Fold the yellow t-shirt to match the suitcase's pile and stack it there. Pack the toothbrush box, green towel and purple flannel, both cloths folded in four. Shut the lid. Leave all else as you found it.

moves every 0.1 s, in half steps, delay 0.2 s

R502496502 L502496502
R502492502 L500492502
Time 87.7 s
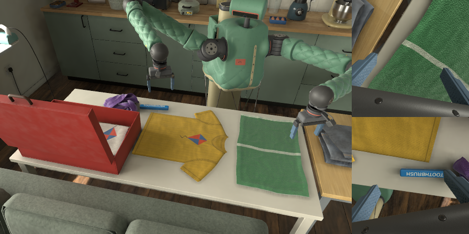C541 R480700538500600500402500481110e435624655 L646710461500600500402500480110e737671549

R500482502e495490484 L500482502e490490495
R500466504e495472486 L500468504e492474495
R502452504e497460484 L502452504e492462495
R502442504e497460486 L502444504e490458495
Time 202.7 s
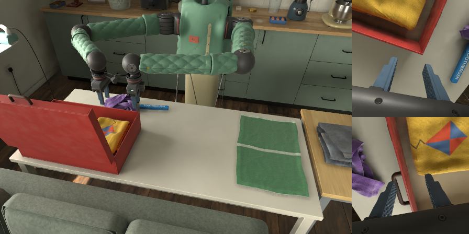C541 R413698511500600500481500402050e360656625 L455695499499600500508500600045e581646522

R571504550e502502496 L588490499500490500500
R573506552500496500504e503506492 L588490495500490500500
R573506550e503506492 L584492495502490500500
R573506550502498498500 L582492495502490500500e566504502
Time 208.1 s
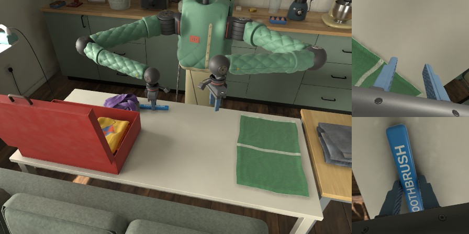C541 R468740550500600500494500400029e364673620 L545692490500600500468500595045e664647534

hold
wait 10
R502484502500502500500
R500468502
R498450500500504502500
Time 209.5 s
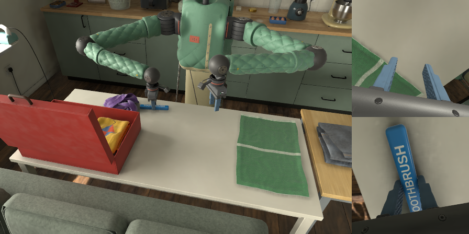C541 R468740550500600500494500400025e364673620 L545692490500600500468500595045e664647534

R494434496500506502500
R486422493500514500500e498468500
R475416488500524500500e494466506
R461418480500530500500e495466510
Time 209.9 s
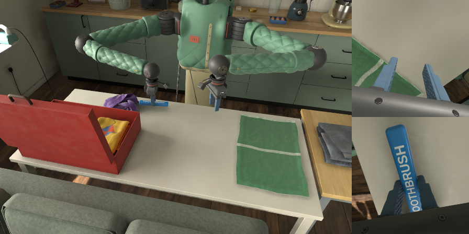C541 R467731550499600500491500400025e363670620 L545692490500600500468500595045e664647534

R450428475500530500500
R442434470500528500500
R438440468500528500500
R436446464500528502500
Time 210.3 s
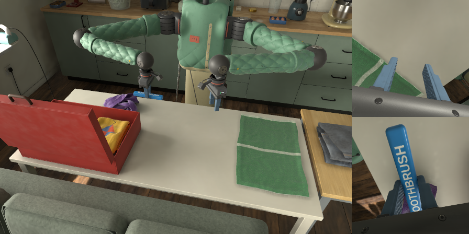C541 R459715546500600500472500404025e361662624 L545692490500600500468500595045e664647534

R432454462500530502500
R429462458498532500500
R425470457498534500500e498490508
R429482458500534502500e498492502
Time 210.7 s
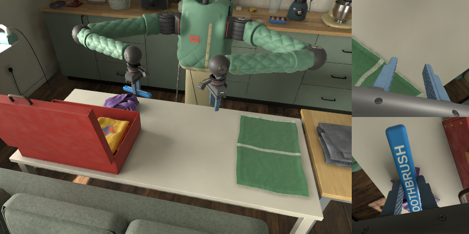C541 R445704538500600501453500412025e359658629 L545692490500600500468500595045e664647534

R429486456500536502500
R431490456498536500500
R427492454498536500500
R425492455500536502500
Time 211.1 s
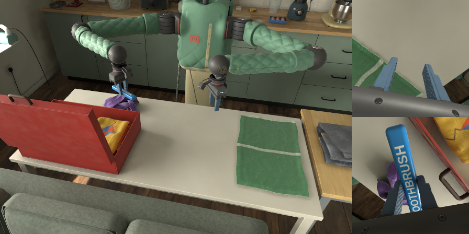C541 R429700528500600500432500427025e358656632 L545692490500600500468500595045e664647534

R427492452500538502500
R425492451500538502500e510496475 Le490504495
R429494450498536500500
R431492448498538500500
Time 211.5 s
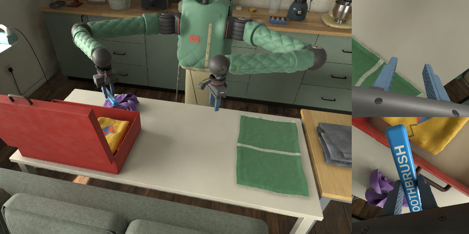C541 R413699518500600500414500448025e358657631 L545692490500600500468500595045e664647534

R435492446500538502500
R441494446500536502500
R446494443498538502500
R450500441498536502500e526500442
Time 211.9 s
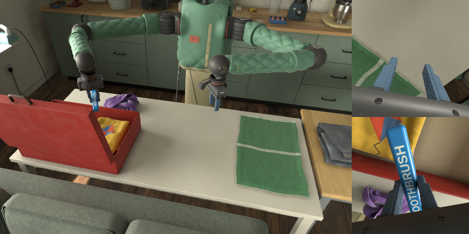C541 R398698507500600501404500473025e360656627 L545692490500600500468500595045e664646534

R454508437498534502500e530498438
R462526436498528500500
R468546440498524500500
R475564447500524502500
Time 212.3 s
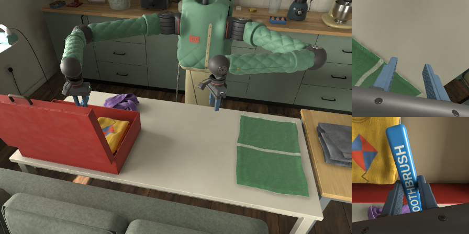C541 R386699494500600500400500500025e364655618 L545692490500600500468500595045e664646534

R481574457500524502500
R490584475
R498584492498504500500e516536475
R502578500
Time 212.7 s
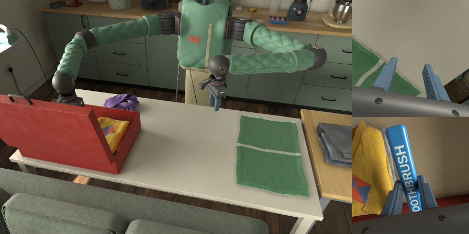C541 R380712482500600501402500518025e369660609 L545692490500600500468500595045e664646534

R502564502
R504552502
R504536502
R504516500
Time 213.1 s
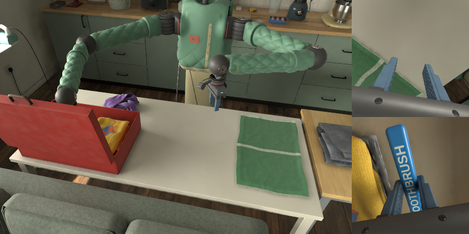C541 R379729481500600500402500520025e370667608 L545692490500600500468500595045e664646534

hold
hold
hold
R502498502
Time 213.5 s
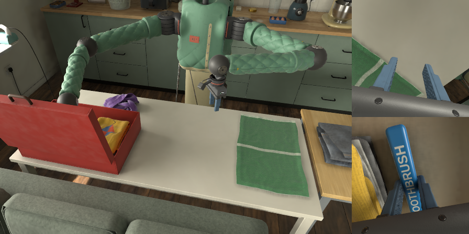C541 R379735481500600500402500520025e370669608 L545692490500600500468500595045e664646534

R502504502
R502506502
R502508502
R502506502
R502506502
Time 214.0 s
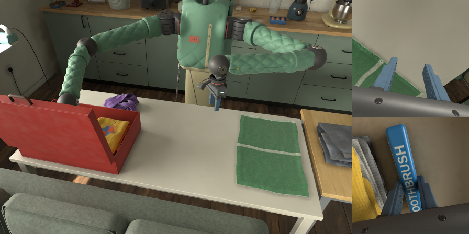C541 R379736481500600500402500520025e370670608 L545692490500600500468500595045e664646534

R502506502
R502508502
R502508502
R502496502
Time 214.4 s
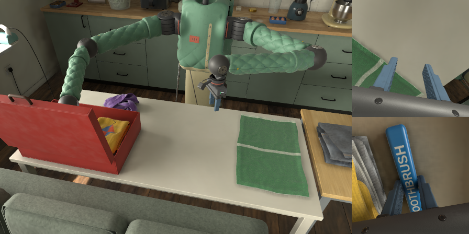C541 R379738481500600500402500520025e370671608 L545692490500600500468500595045e664646534

hold
R500496502
hold
hold
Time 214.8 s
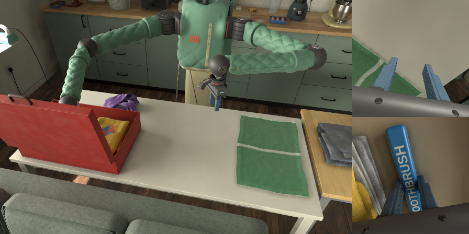C541 R379739481500600500402500520026e370671607 L545692490500600500468500595045e664646534

hold
R502496502500500500515
hold
R502496502500502502500
hold
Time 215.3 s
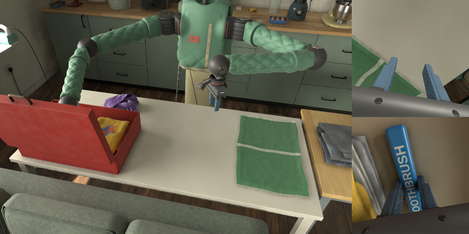C541 R379739481500600500402500520025e370671608 L545692490500600500468500595045e664646534

R502494502500500500500
hold
hold
hold
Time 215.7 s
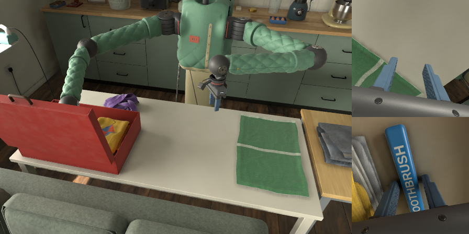C541 R379739481500600500402500520040e370671608 L545692490500600500468500595045e664646534

hold
hold
R504496502
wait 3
R502484500
R502472500
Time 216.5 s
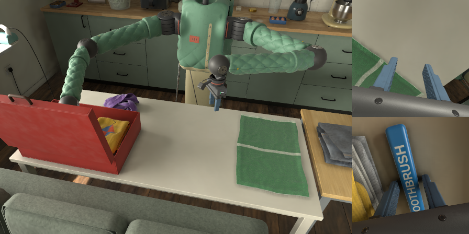C541 R379739481500600500402500520040e370671608 L545692490500600500468500595045e664646534

R504454500
R504442502
R504428502
R504422502e509472485
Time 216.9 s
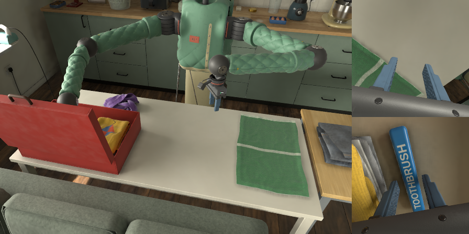C541 R379733480500600500402500520040e370670608 L545692490500600500468500595045e664646534

R506418504
R511418509500500500500
R517422515
R521424521
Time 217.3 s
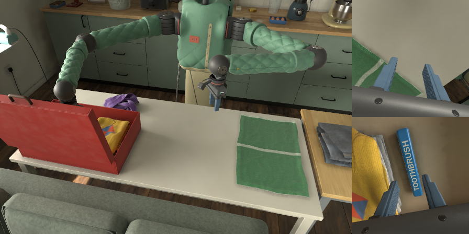C541 R380717481500600500402500520040e369663608 L545692490500600500468500595045e664646534

R523434523
R523444521
R521458517e505486492
R515470513
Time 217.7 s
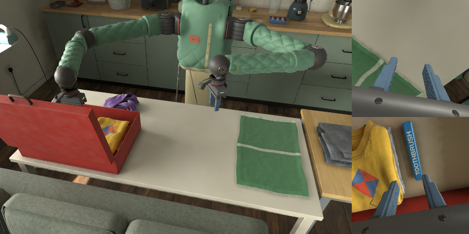C541 R384703485500600500402500520040e368659611 L545692490500600500468500595045e664646534

R510482507
hold
R502496502
hold
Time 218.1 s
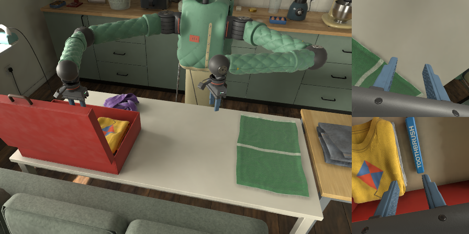C541 R387698487500600500402500520040e367656612 L545692490500600500468500595045e664646534

R504496504e509516483 Le490518495
R515494509 L504498500500498500500
R529494516 L506500494500494500500
R550490527 L507496488500492500500
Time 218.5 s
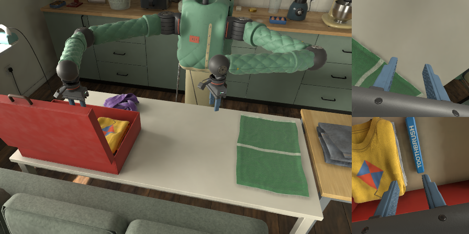C541 R387698487500600500402500520040e367656612 L545692490500600500468500595045e664647534

R566494536 L511500483500488500497
R581494543 L511502479500486500500
R591494546500500500497e500504500 L510504475500484502500
R593496546e502498498 L510506473498484502500
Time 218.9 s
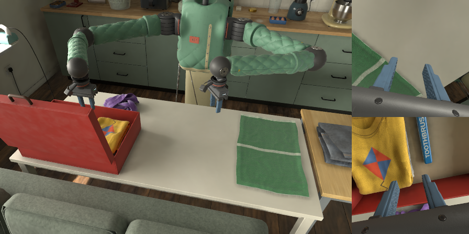C541 R398697493500600500402500520040e366658615 L547692487501600500461500592042e664648534

R595494546 L512506471498482500500
R597496546 L512506471500482500500e486506493
R599492544 L508502471500482500500
R599494542 L508506471500482500497
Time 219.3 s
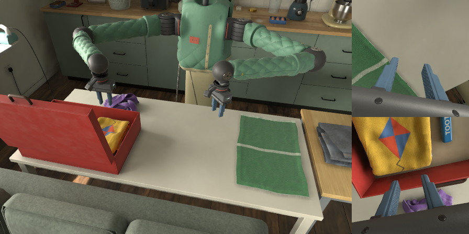C541 R417697503499600499402499520037e364657617 L549694481500600500450500587042e664649534

R597496540 L506508474500484500500
R599496538 L508506469498484500500
R603496538e523502458 L506506470498482500500
R600496534e525502456 L504506470500482500500
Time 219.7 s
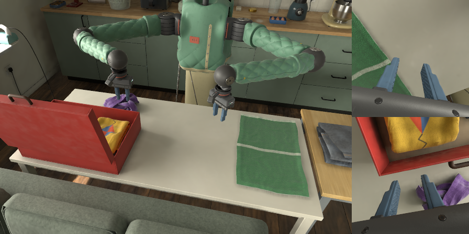C541 R438697511499600499402499520037e365658615 L550696474500600500440500580039e663649533

R600498532e529500452 L502508472500482500497
R602500530 L502510470500482500500
R602494528 L500506470498484500500
R602496528 L498506470498484500500e473506488
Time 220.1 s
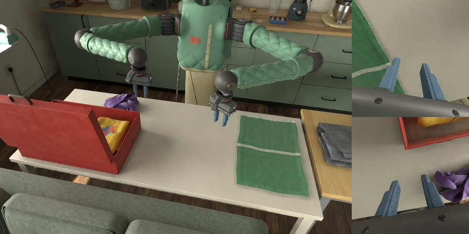C541 R459697518499600500402499520037e370657608 L551698467500600500430500571036e660650532

R604498526 L496508470500482500500e471504488
R602502522 L496508468500484500500
R604506524 L496510468500484500500
R599506520 L496510468498484500500
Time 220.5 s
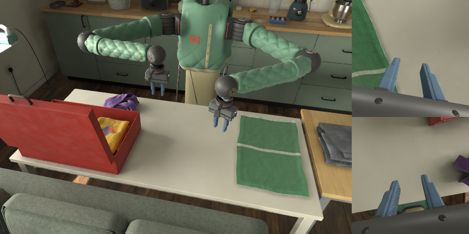C541 R480697523499600500402499520037e377656597 L550700460500600500421500561036e657650530

R601508520e558510436 L496510468498484500500
R601512520e562510436 L496512468500484500500
R601514518e564512438 L494512468500484500500
R601516516e570514438 L494512468498484500500
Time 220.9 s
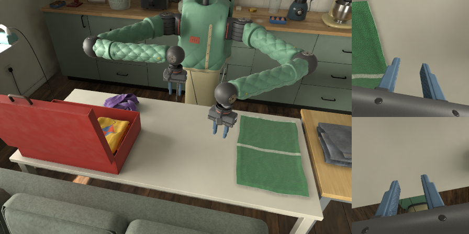C541 R502699527499600500402500520037e388657584 L549703453500600500415500552036e652651528

R601518516e574516439 L494514466498484500500
R601518514e577514441 L492512466500484500500
R601518512 L492512466500486500500
R601520512 L492512466498486500500
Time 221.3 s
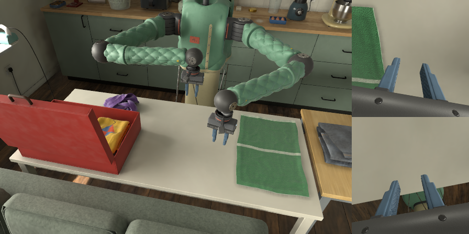C541 R523703530499600500402499520037e403658571 L548707445500600500409500541036e647653526

R599522510 L492512468498484500500
R599524508 L490514467498484500500
R595522506e586520459 L492514466500484500500e447512485
R586520505e580514465 L492512470500486500500
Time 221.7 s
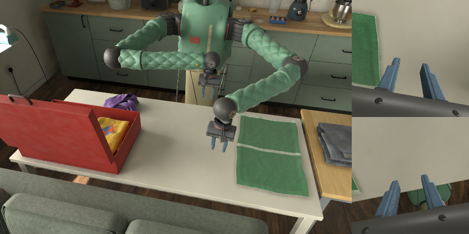C541 R545708532499600500402499520037e421661559 L546710438500600500405500531036e641655524

R576516505 L492508474498488500500
R556512503 L495508482498492500500
R538508502 L493502488500494500500
R518504503 L496500494
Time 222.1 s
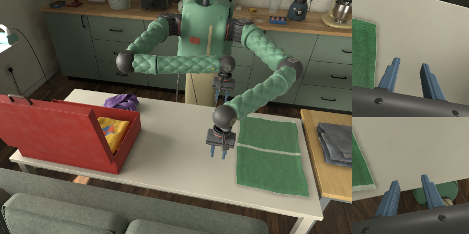C541 R563713532499600500402499520037e438663552 L545714431500600500402500522036e635656523

hold
hold
hold
R500496502
hold
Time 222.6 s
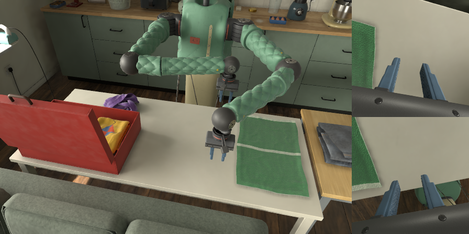C541 R567714532500600500402500520037e443664550 L545714430500600500402500520036e632657522

R498498502
R496498502
hold
hold
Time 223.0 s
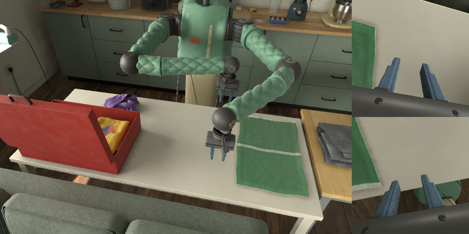C541 R567714532500600500402500520037e443664550 L545714430500600500402500520036e633657522

hold
L498496502 B500502500
B500507500
B499514500
B499522500
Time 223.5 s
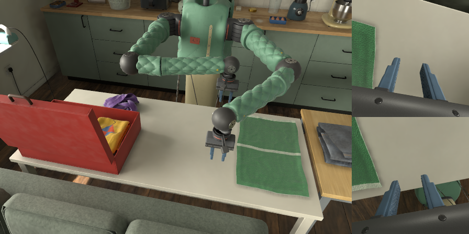C541 R567714532500600500402500520037e443664550 L545714430500600500402500520036e633657522

R502498502 B499530500
B499537500
B498542500
B498547500
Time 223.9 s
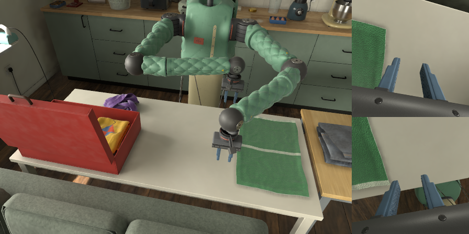C541 R575714531500600500402500520037e452664549 L553714428500600500402500520036e642657521

B498552500
B498556500
B498559500
B498559500
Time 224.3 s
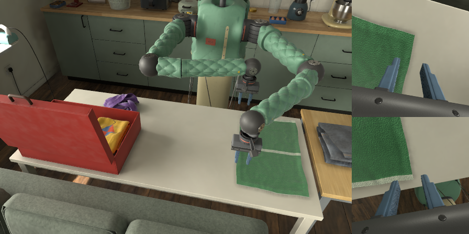C541 R594714528500600500402500520037e471664545 L573714425500600500402500520036e661657518

B498558500
B498557501
B498556501
B498551500
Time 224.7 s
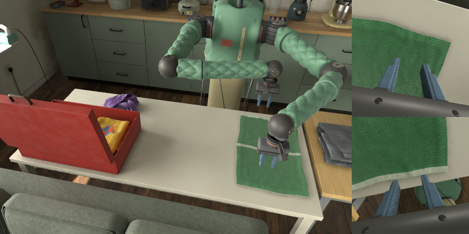C541 R619714523499600500402499520037e495664542 L597714421499600500402499520036e685657513

B498547500
B498544500
B499538500
B499530500
